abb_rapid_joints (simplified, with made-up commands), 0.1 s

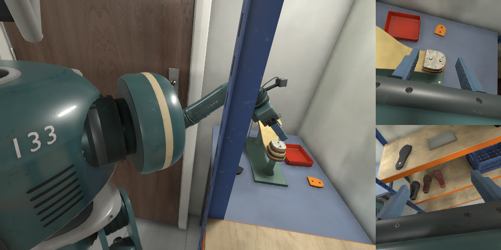R joints 93 112 -50 135 -41 57 -12, 300 -263 393, 61 66 -43, 72 -69 -5, 110. L joints -50 21 105 126 -114 89 4, 55 648 196, 42 57 -71, 80 -60 -1, 66. Torso joints 388. Base. Camera 347 116 496, -73 46 -50, 49 87 7
T_ROB_R: MoveAbsJ [93.4,111.6,-49.7,135.4,-40.8,57.4,-12.0], v10, fine, tool0;
T_ROB_R: g_MoveTo 110.0;
T_ROB_L: MoveAbsJ [-49.8,20.8,105.3,125.9,-114.4,89.3,4.0], v10, fine, tool0;
T_ROB_L: g_MoveTo 65.9;
Set_torso [387.5];
Set_base [0.0,0.0,0.0];

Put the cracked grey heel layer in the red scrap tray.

T_ROB_L: MoveAbsJ [-49.5,20.4,105.0,126.0,-114.8,88.9,3.7], v30, fine, tool0;
Set_base [0.0,0.1,0.0];
